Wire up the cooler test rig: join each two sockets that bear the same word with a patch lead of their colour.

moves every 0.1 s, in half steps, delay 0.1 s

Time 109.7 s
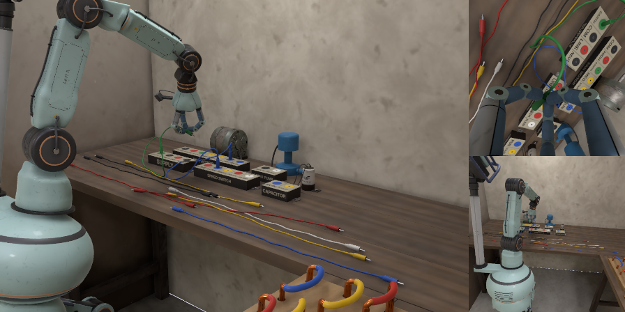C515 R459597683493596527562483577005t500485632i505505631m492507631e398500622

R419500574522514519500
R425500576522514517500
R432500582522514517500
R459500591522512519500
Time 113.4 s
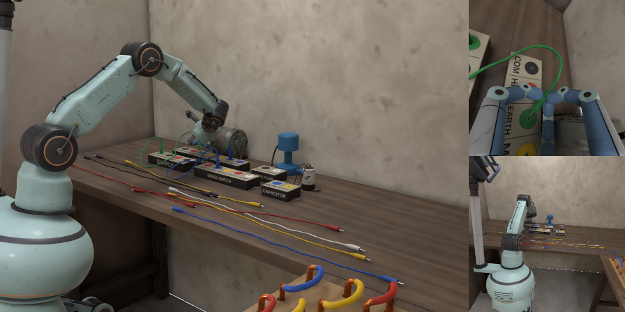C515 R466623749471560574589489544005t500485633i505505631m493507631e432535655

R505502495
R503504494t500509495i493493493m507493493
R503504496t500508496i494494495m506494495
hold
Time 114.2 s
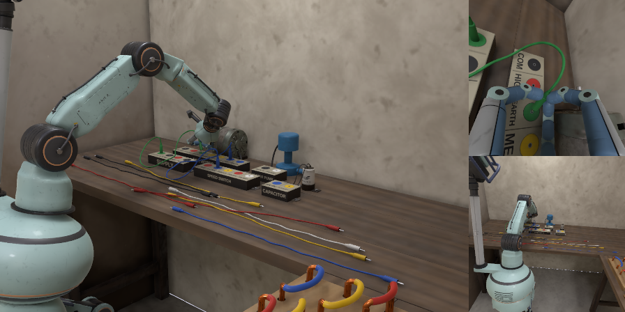C515 R467623746469561573589491545005t500485632i505505631m493507632e433535654

R508498483496496501500
R511500481496494501500m509491491
R511502481496494501500
R508504483496496501500t500512493
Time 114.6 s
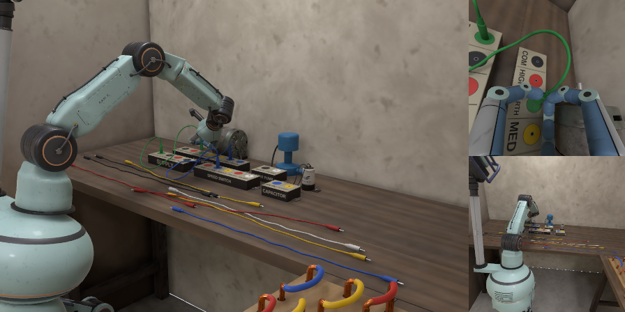C515 R469622743466563570587494548005t500485633i506505632m494507632e433535653

R508504487496496499500
R505506493
R503506496
hold
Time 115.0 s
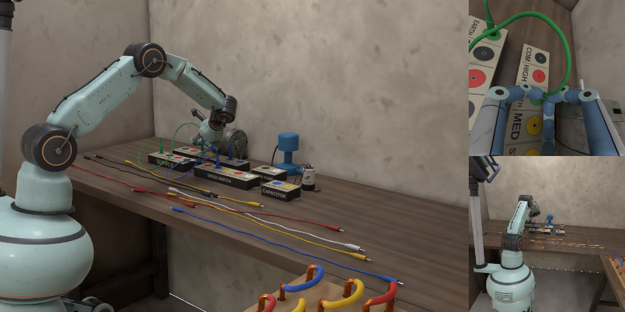C515 R470622741465564568586495550006t500484634i506505632m494507632e435536652

hold
hold
R502508502
R502510502
R500510502
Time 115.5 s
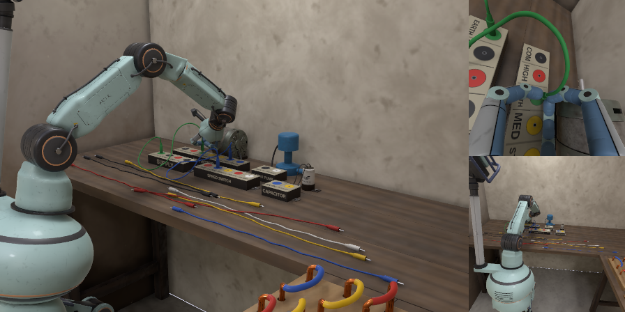C515 R470622741465564568586495550006t500484634i506505632m494507632e435536652

R500510502
R500512502
R502514500
hold
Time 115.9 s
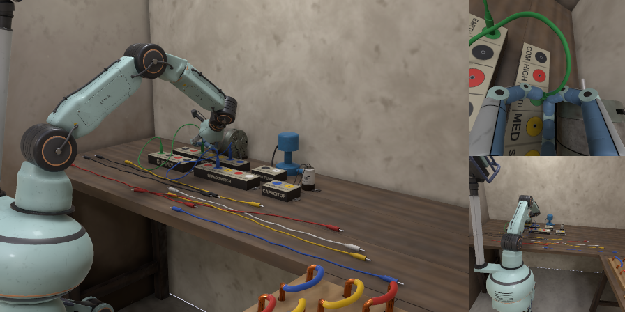C515 R470623741465564568586495550006t500484634i506505632m494507632e435537652

hold
R500512502
hold
Rm509492491
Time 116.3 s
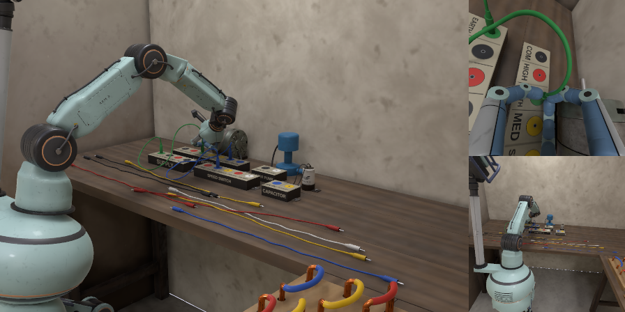C515 R470623741464564568586495550006t500484634i506505632m494507632e435537652

R500510500t500509494i493494494m505494494
R500508500496500497500t500504497i501499498m498498498
R498506502485500492500t500499499i507503501m492501501
R498502502472502486500i508503501m491502501
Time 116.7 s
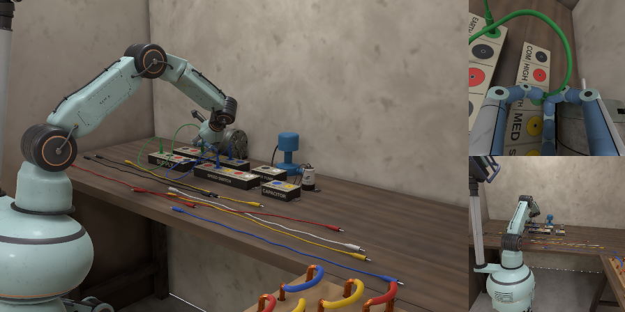C515 R470623741465565568586495550006t500485633i507505631m494508632e435537652

R495496503462502483500i507502502m492501502
R495490503454504480500t500499500i505501501m497500501
R496490501451504477500i501500500
R496490501451504475500
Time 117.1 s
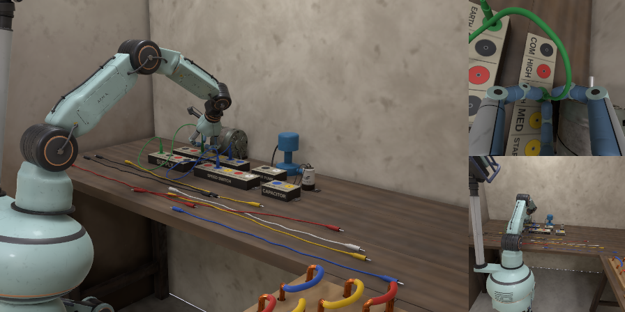C515 R470624741475584548587497550018t500484633i515508633m485508633e429534655

R498492502453504475500
R498494502453504477500
R500496502457504478500
R500498500466504481500
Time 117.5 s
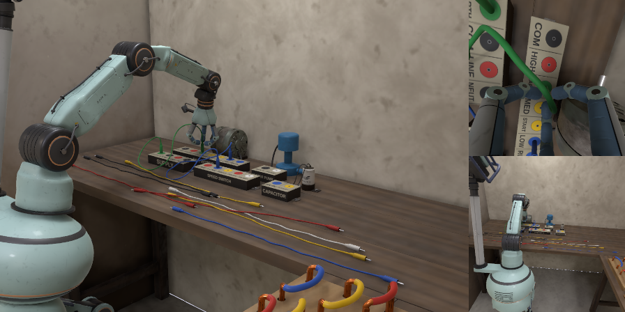C515 R469622740492598516588499548018t500483633i515508633m485508633e424537663

R500500500481502489500
R500500500492500497500
hold
R500502500
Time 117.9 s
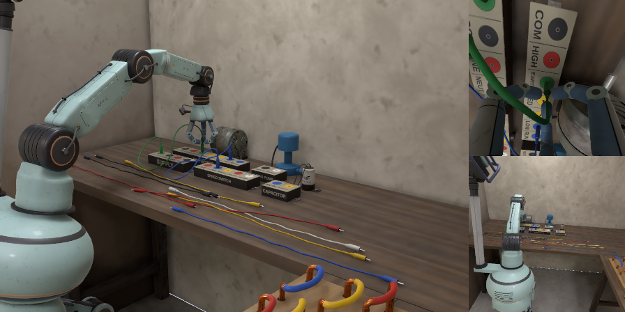C515 R470622740501600500588499547017t500483633i515508633m485508633e422542668

hold
hold
R497502504t500505500i496498500m505497500
R495502505
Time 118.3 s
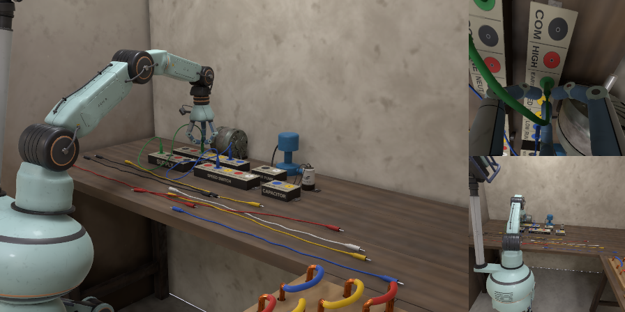C515 R470622740501600500588499547017t500483633i515508633m485508633e422542668

Rt500505500i496498500m505498499
R500500502t500502499i497498498m504498497
Rt500507495i490494493m510494492
Rt500508494i488494491m512493491
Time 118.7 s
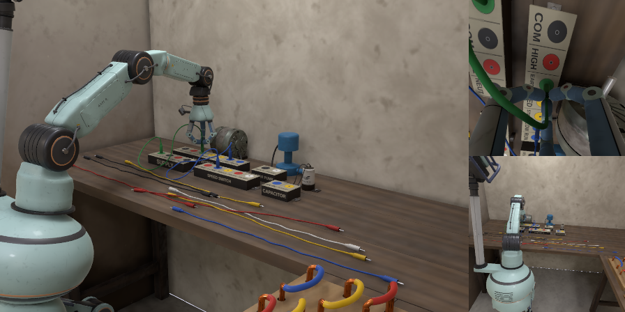C515 R469622741501600500588499547007t500489632i511506632m491505632e422543669

R500504500t500504498i494497497m507496496
R500510500t500505497i493497496m508495495
R500516500t500506497i493496495m509495494
R500522500i492496495
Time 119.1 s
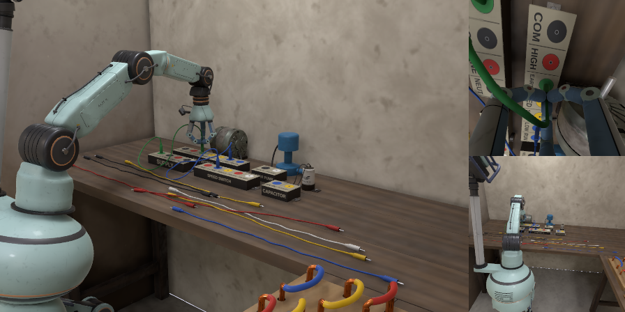C515 R469622741501600500588499547003t500490631i508504631m492505631e422543669

R500526500t500507496i491495494m510494493
R500530500
R500530500
R498530502i490495493m511493492
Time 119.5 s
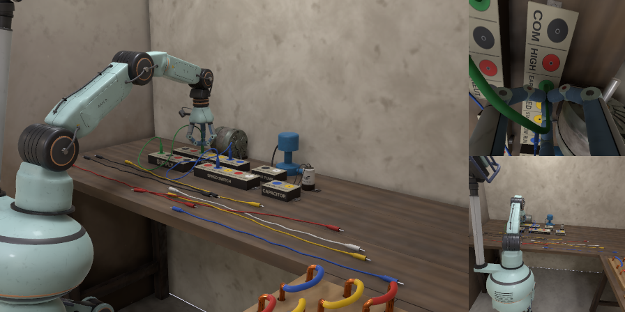C515 R469624741501600500588499547004t500490631i509505631m491505631e422544669

R500532502t500508495i489494492m513492491
R500530502t500510495i487493491m515491490
Rt500512493i484491488m517490487
Rt500514492i482490486m519489485
R500528502
R500518502
R500506502
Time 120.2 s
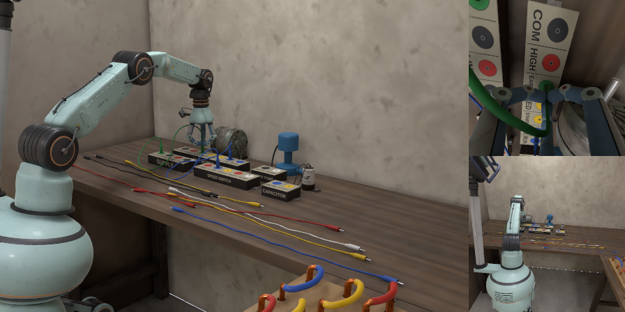C515 R469624740501600500588499547004t500490630i509505630m491505630e422544669

R500500502
R498498502t500512492i484491487m517490486
R498498502t500510493i487493489m515491488
Rt500508495i490494493m512493492
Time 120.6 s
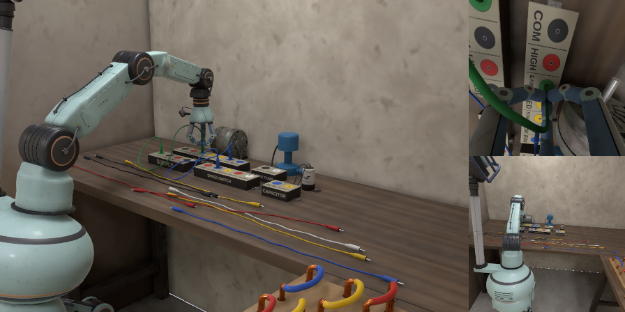C515 R469624740501600500588500547003t500490632i508505632m492505632e422543669

Rt500506496i493496495m509495494
Rt500504497i494497496m507496495
R500500502t500503498i495498497m506496496
Rt500498499i500500499m501499498
Rt500489500i509506500m491505499
Rt500483502i515509501m485509500
Rt500485501i514508501m485509501
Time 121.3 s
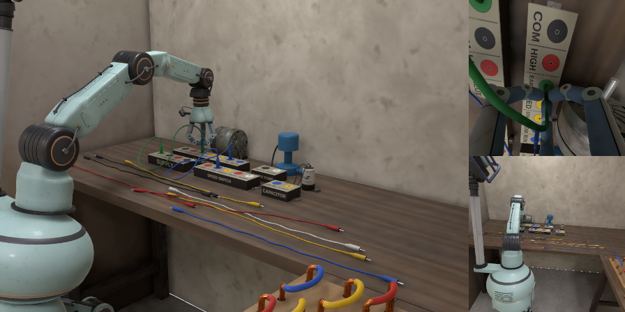C515 R469624741501600500588500547014t500483632i512507632m488507632e422543669

Rt500492500m491505501
hold
hold
hold
hold
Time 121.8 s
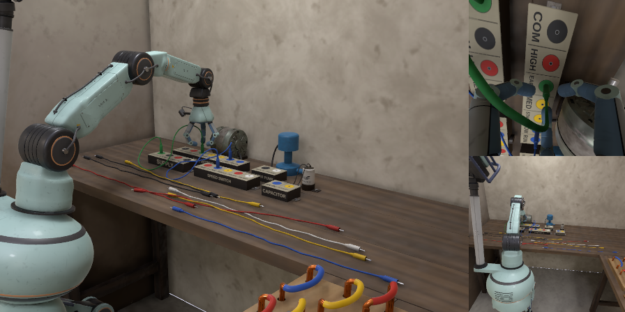C515 R469624741501600500588499547039t500472633i524514633m476514633e422543669

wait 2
R500498500
R500492500
R500484500
R500470500
R500458500
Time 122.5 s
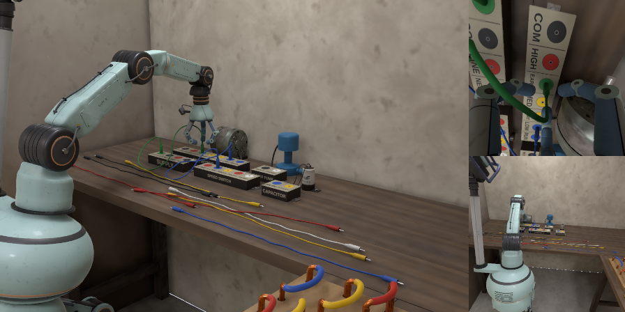C515 R469621741501600500588500547039t500472633i524514633m476514633e422543669

R496448497
R493442493
R491438489
R490440486
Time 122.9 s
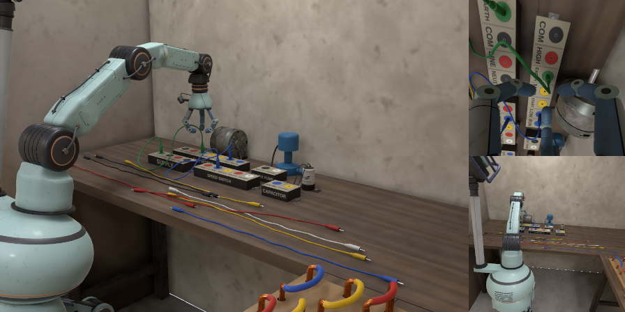C515 R468609740501600500588499547039t500472633i524514633m476514633e421539667

R486448486
R486460486
R489474488
R491486491
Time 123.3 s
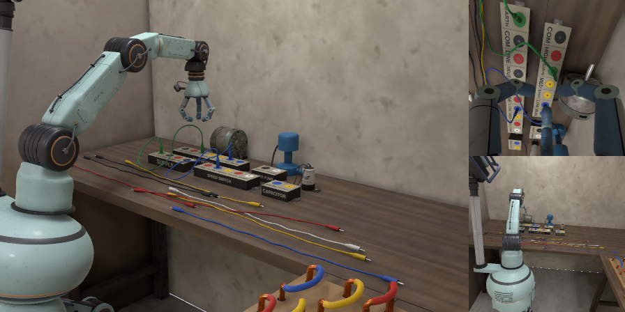C515 R466599737501600500588499547039t500472633i524514633m476514633e418533664

hold
hold
R500500500
hold
R496500499500498500500t500506500i496498500m505497500
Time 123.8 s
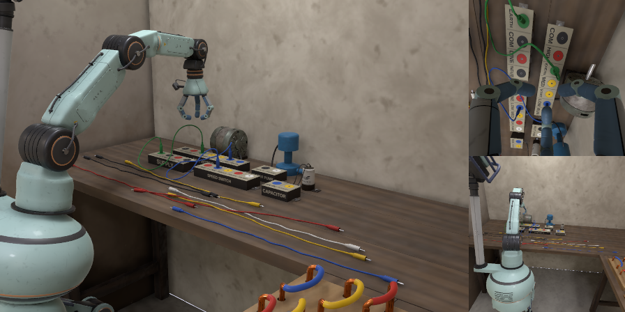C515 R465598736501600500588499547039t500472633i524514633m476514633e417531663

R472500500500490500500
R443500502500478500500t500501500i499500500m501500500
R423500502502456502500t500502499i496498498m504498498
R417502503504434503500t500501500i498499500m501499500
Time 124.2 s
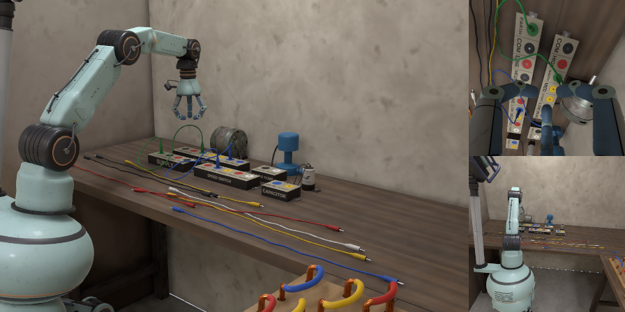C515 R456598736501600500582499558032t500476633i521512633m479512633e414527661

R419502501504424503500t500502499i495497498m505497498
R425502502502422502500t500499500i501500500m500500501
R431500503504422503500t500500501i501500501
R433500503504422501500t500500501m498501501
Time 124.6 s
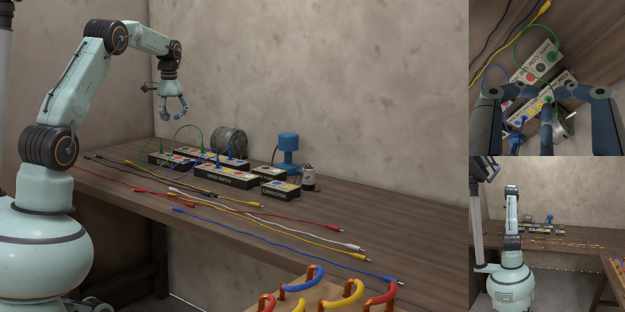C515 R439598736499600502537498593027t500477632i518511631m482510632e406519657

R433502501504422501500t500501500
R435502501504422501500
R435504501504420501500
R437506501506422501500
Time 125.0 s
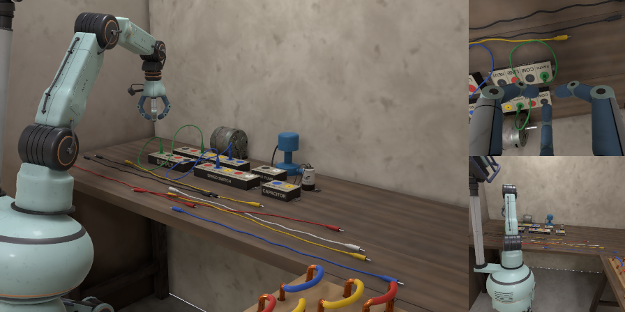C515 R424598737497600505478495597028t500478633i519511633m481511633e401515654

R439516502506422501500
R441528502506422501500
R445544503506422499500
R455558502506424499500
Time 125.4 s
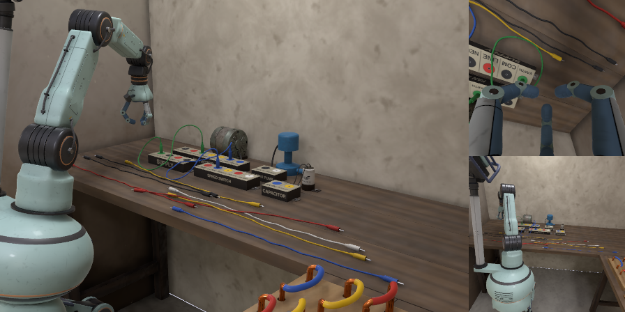C515 R411603737494600506428491568028t500478633i519511633m481511633e397513652

R464570501506426499500
R474574500506436499500
R482564500504458499500
R488548500502480500500
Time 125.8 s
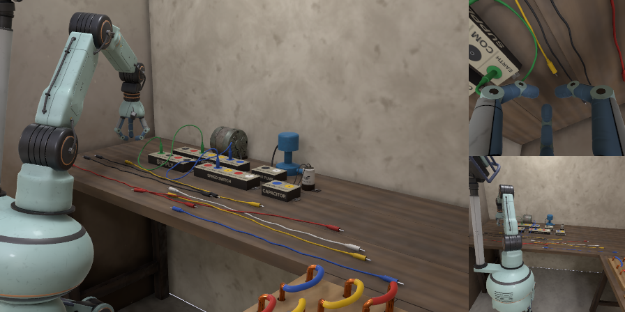C515 R403618737492599507403491524028t500478633i519511633m481511633e396515656

R494526499
hold
hold
hold
hold
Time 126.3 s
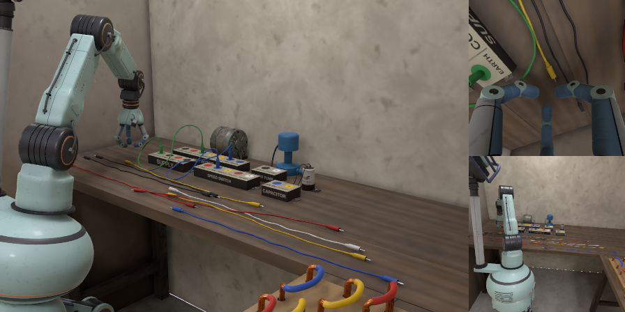C515 R402623737492599507402490519028t500478633i519511633m481511633e396517658

R505528491500504500500t500498500i501501500m499501500
R511554481500508500500
R511562481500508498500t500499500
R506560485498506498500
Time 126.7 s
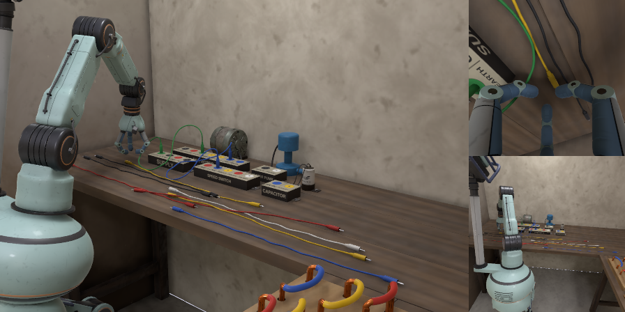C515 R404631734492599508403491522031t500476633i520512633m480512633e397518659

R503548490498504500500
R503534496
R500518500
hold
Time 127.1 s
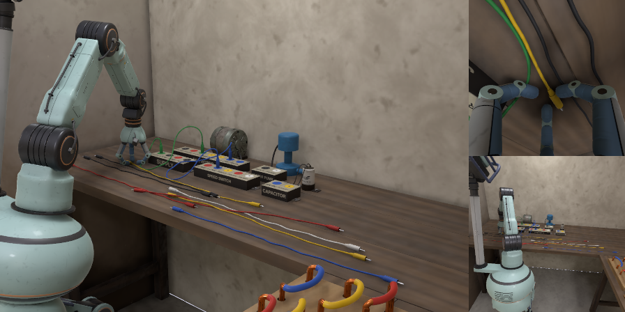C515 R405639733493599507404491525030t500477631i520512633m480512633e398521662

hold
Rt500499502
Ri500499500
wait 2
Rt500504501i496497500m505497499
hold
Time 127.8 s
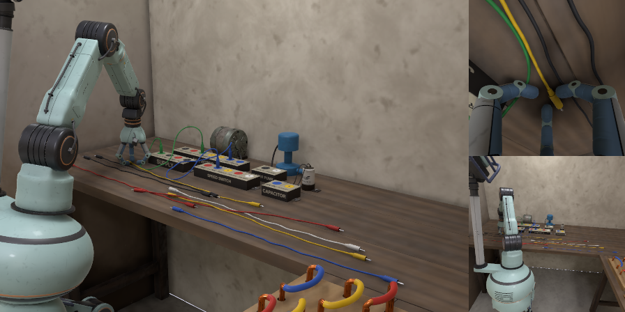C515 R405639733493600507403492525031t500477631i520512632m480512633e398521663

Ri496497500
R498506500t500503501i496497500m504498500
Ri496498500m504498500
Rt500503501i496498500m504498500
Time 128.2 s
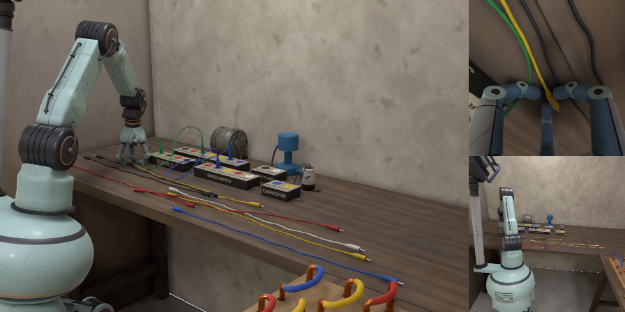C515 R405639733493600507403492525021t500481632i516510633m485509632e398521663

Rt500503501i501500500m504497500
Rt500503501i501500500m505497500
Rt500504501
Rm505498499
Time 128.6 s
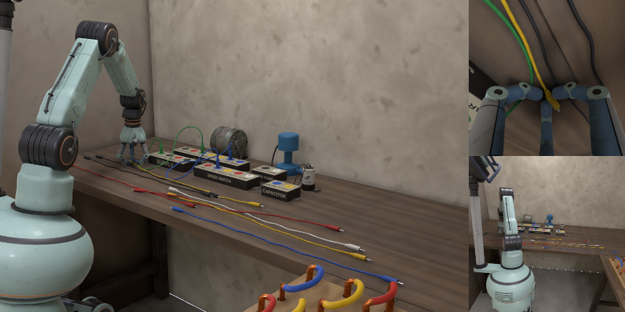C515 R405639733493600507403492525016t500484632i516509632m488506633e398521662

Rt500504501m506498499
Rt500504501m506498499
Rt500504500m506498499
Rt500504500m506498499
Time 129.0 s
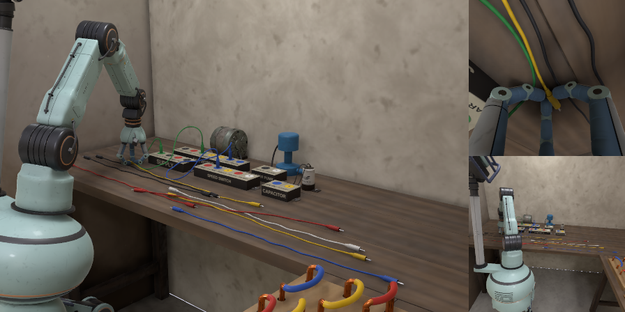C515 R405639733493599507404491525010t500489632i517509633m491504633e398521662

Rt500504500m506498499
Rt500499500i499501500m506497499
Rm506497499
Rm506497499
